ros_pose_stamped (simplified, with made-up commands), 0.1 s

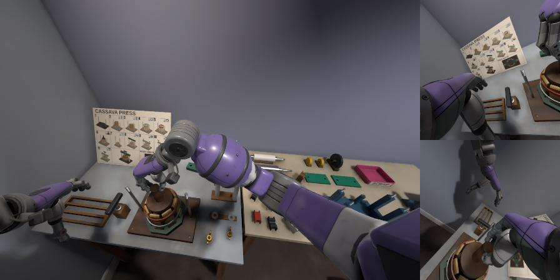R 416 72 211, 0 4 -100, 41 91 4, 23, tips 15 26 124, 24 64 126, 6 63 126, -10 41 61. L 410 281 202, 0 0 -100, -100 0 0, 96, tips 15 24 116, 21 -118 116, 4 -118 118, -13 -119 114. Base. Camera 138 -25 606, 73 -22 -65, -29 -96 0
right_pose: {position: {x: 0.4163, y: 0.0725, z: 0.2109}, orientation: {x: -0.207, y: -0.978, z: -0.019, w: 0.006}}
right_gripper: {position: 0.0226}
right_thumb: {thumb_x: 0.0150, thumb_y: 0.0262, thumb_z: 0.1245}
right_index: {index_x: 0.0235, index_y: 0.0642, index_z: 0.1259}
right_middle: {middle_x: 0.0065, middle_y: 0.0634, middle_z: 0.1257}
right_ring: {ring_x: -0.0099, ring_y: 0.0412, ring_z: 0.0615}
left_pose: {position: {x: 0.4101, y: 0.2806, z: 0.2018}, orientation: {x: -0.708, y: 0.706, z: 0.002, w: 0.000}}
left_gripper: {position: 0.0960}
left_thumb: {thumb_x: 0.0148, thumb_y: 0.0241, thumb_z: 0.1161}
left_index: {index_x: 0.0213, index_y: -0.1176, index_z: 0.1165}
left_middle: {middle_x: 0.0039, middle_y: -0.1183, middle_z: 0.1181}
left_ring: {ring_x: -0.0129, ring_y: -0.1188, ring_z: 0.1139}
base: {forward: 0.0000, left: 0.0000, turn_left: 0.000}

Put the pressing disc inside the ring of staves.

right_pose: {position: {x: 0.4162, y: 0.0723, z: 0.2064}, orientation: {x: -0.207, y: -0.978, z: -0.019, w: 0.006}}
right_gripper: {position: 0.0075}
right_thumb: {thumb_x: 0.0153, thumb_y: 0.0325, thumb_z: 0.1232}
right_index: {index_x: 0.0236, index_y: 0.0624, index_z: 0.1253}
right_middle: {middle_x: 0.0064, middle_y: 0.0601, middle_z: 0.1245}
right_ring: {ring_x: -0.0099, ring_y: 0.0408, ring_z: 0.0616}
left_pose: {position: {x: 0.4101, y: 0.2805, z: 0.2018}, orientation: {x: -0.708, y: 0.706, z: 0.002, w: 0.000}}
left_thumb: {thumb_x: 0.0145, thumb_y: 0.0238, thumb_z: 0.1159}
left_index: {index_x: 0.0212, index_y: -0.1172, index_z: 0.1169}
left_middle: {middle_x: 0.0039, middle_y: -0.1177, middle_z: 0.1180}
left_ring: {ring_x: -0.0128, ring_y: -0.1189, ring_z: 0.1138}
base: {forward: -0.0001, left: 0.0002, turn_left: 0.000}
